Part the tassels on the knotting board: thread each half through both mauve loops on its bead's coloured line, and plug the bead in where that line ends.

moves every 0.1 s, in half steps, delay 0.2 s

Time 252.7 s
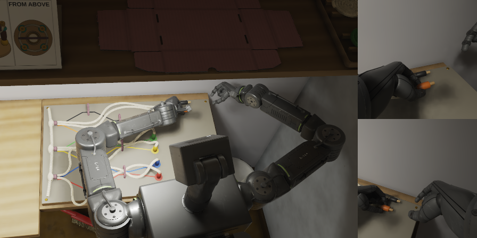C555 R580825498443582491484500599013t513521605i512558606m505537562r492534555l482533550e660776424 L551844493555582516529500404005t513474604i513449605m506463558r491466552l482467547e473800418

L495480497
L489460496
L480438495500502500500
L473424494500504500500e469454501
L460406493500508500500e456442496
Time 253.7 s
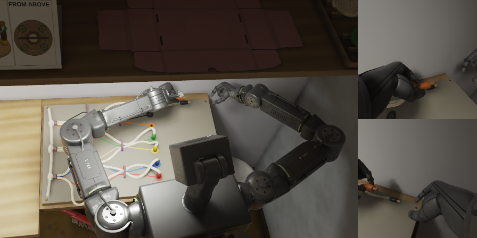C555 R580826498443582491484500599013t513521605i512558606m505537562r492534555l482533550e660777424 L540818491556582513522500402005t513473605i513449605m506463557r492466551l482466546e460785416

L410386483503508486500t500490497i501510497m500500498r500499498e431460456
Re496502502 L407390481503506483500t501489497i502511496m500500498r500499498l500499498e432468450
L403392481505504480500m500500498e436474447
L399396479504502477500r500499498
L398400476504500477500
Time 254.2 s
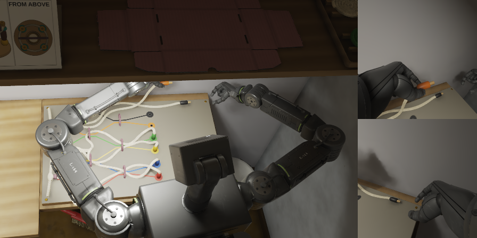C555 R580826498443582491484500599013t513521605i512558606m505537562r492534555l482533550e660776424 L521793488566574511516501401004t513473605i514449605m506463554r492464548l482465543e446776406

L395402474502500476500
L391408472504496477500
L389414469503494479500
L384422461504490481500
L381430458504488484500e454492428
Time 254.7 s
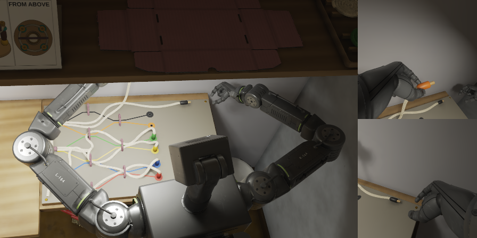C555 R580825498443582491484500599013t513521605i512558606m505537562r492534555l482533550e660776424 L502775484576564514518500402004t513473605i514449605m506463553r492464547l482465543e435774394

L378438451503484486500
L376446447504480489500
L374456442502476492500t501492498i500507498
R499498497 L373464439501474494500t502491497i501508498
L373472439500472496500t502490497i501509497
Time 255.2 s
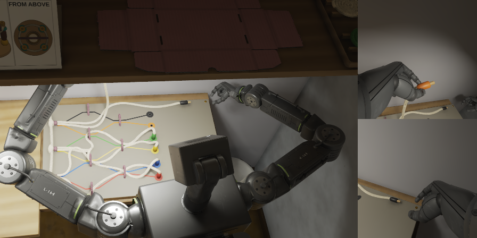C555 R580825498443582491484500599013t513521605i512558606m505537562r492534555l482533550e660776424 L474762474579556527532501405004t514473605i513449605m506463553r492464547l482465543e426773378

L372478438499470497500t502489497i502511497
L371486440498468499500t501489497
L371494440497466501500t500491497i501509497m500499499
L372504443495464504500t500490497i501510497
L372514445494462506500t500491497i501509497
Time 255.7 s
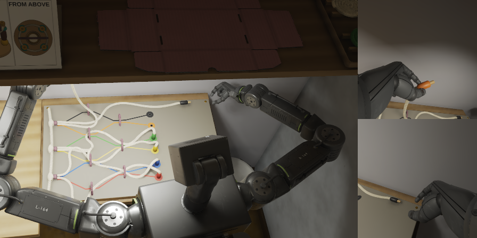C555 R580825497443582491484500599013t513521605i512558606m505537562r492534555l482533550e660776424 L451759463573554541549500413004t514473605i513449606m506462553r492464547l482465543e421774360

L373524448493458508500t501489497i502510497
L374534451491456508500
L377542453490456510500
L380550457490456510500
L383558459487456511500
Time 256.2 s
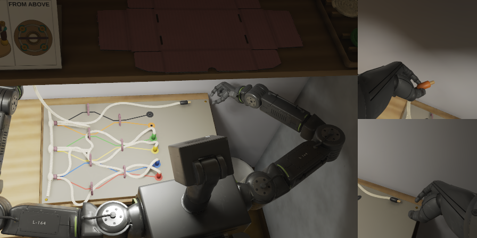C555 R580825497443582491484500599013t513521605i512558606m505537562r492534555l482533550e660776424 L424764453556560557572499431005t514473605i514449606m506462552r492464547l482465543e420775345

L386566462487458511500
L391576465485462510500
L398584469484464512500
L404594475482470511500
R498498496 L411602479482472511500
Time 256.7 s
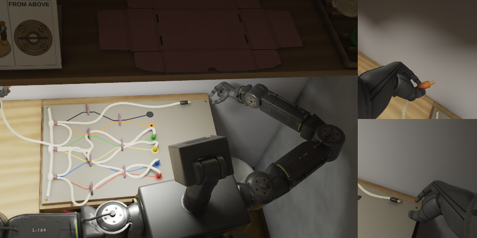C555 R580825497443582491484500599013t513521605i512558606m505537562r492534555l482533550e660776425 L398780445532570564590499456005t514472605i514449606m506462552r492464547l482465543e421776338

R478496483 L422612483483478509500
R453494466 L434618487483482509500
R422490446 L452626491484490507500
R403488436 L472630496484498507500
R394486428 L509630500488510505500
